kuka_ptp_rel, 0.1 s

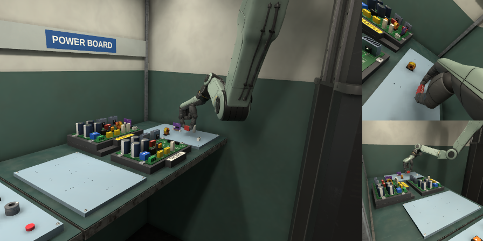R joints 69 24 80 27 -79 -47, 391 -535 53, 0 0 -100, 93 -38 0, 12, tips 19 34 148, 20 78 150, 8 52 83, -13 48 74. Torso joints 668. Camera 93 596 370, 27 -93 -24, -96 -29 4

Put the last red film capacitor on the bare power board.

PTP_REL {A1 -1.31, A2 -1.79, A3 3.44, A4 -2.68, A5 0.40, A6 5.42}
GRIP(0.0)
SET_thumb({thumb_x 0.1, thumb_y 1.0, thumb_z -0.2})
SET_middle({middle_x 0.0, middle_y 0.1, middle_z -1.4})
SET_ring({ring_x 0.0, ring_y 0.5, ring_z -1.0})
